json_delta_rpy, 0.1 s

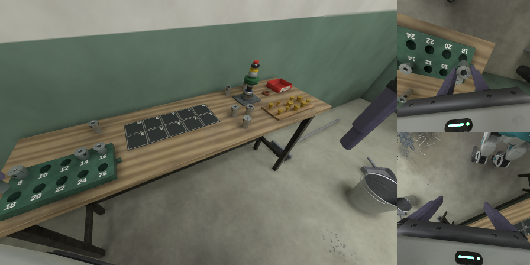R 400 -299 326, 0 0 -100, 0 100 0, 128. L 228 680 128, 4 9 -99, -87 49 1, 44. Base. Camera 151 17 538, 70 15 -70, 21 -98 0

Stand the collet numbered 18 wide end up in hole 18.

{"left": {"position": {"x": -2.0, "y": -2.6, "z": -8.7}, "grip": 0.26}}
